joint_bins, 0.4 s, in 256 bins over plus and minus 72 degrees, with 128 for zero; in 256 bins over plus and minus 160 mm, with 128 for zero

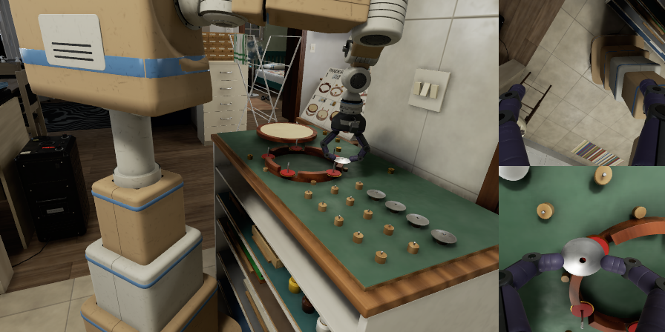R joints 80 70 -99 93 -71 -5 3, 328 -492 956, 0 0 -100, -32 95 0, 37, tips 0 -27 130, 0 27 130. L joints -10 147 23 126 -53 44 -111, 293 340 1244, 0 0 -100, 0 -100 0, 126, tips 0 75 146, 0 -74 147. Torso joints 643. Base. Camera -533 -633 1290, 81 43 -40, 47 -88 3

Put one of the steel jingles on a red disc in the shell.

128 125 128 130 127 127 137 45 128 128 128 128 128 128 128 128 128 128 128 128 128 255 128 128 128 128 128 128 128 128 128 128
